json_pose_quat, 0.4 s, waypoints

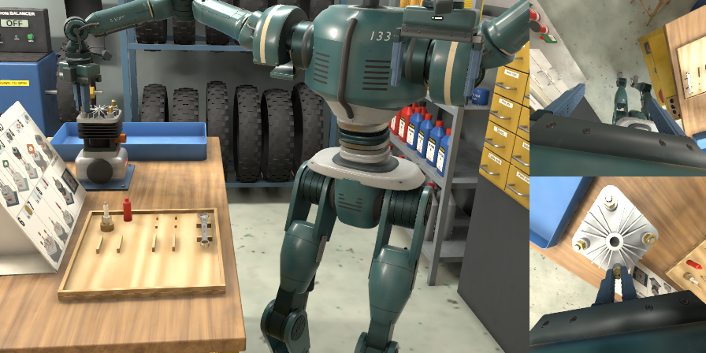R 235 -727 228, 0 1 -100, 1 100 1, 12. L 346 233 439, 0 0 -100, 0 -100 0, 110. Base. Camera 1278 451 617, -81 -46 -36, -51 86 3
{"right": {"position": [0.235, -0.727, 0.228], "rotation": [0.001, -0.003, -1.000, -0.003], "gripper": 0.012}, "left": {"position": [0.346, 0.233, 0.439], "rotation": [0.000, 1.000, 0.000, 0.000], "gripper": 0.110}, "base": [0.000, 0.000, 0.000]}

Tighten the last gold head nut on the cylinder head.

{"right": {"position": [0.232, -0.727, 0.226], "rotation": [0.005, -0.428, -0.904, -0.002], "gripper": 0.000}, "left": {"position": [0.345, 0.233, 0.440]}}
